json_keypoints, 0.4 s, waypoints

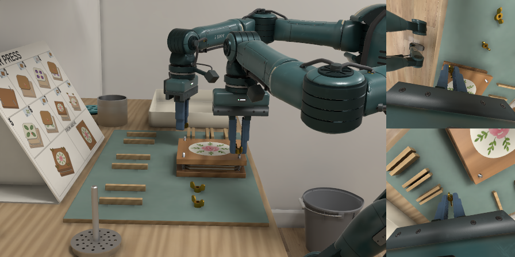R 554 -136 68, 0 0 -100, 32 95 0, 13. L 431 86 82, -1 0 -100, 100 2 -1, 12. Base. Camera 530 1041 392, 0 -96 -27, -100 0 2
{"right": {"points": [554.1, -135.6, 188.3, 548.8, -151.3, 68.3, 559.4, -120.4, 68.2]}, "left": {"points": [431.3, 85.8, 202.3, 446.6, 85.9, 82.2, 414.7, 85.3, 82.4]}, "base": [0.0, 0.0, 0.000]}

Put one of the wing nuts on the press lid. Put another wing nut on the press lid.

{"right": {"points": [547.4, -83.1, 196.4, 551.7, -92.5, 76.4, 543.4, -74.3, 76.4]}, "left": {"points": [425.2, 62.9, 199.9, 434.9, 61.9, 79.9, 414.9, 61.7, 79.9]}, "base": [-0.1, 0.0, 0.000]}
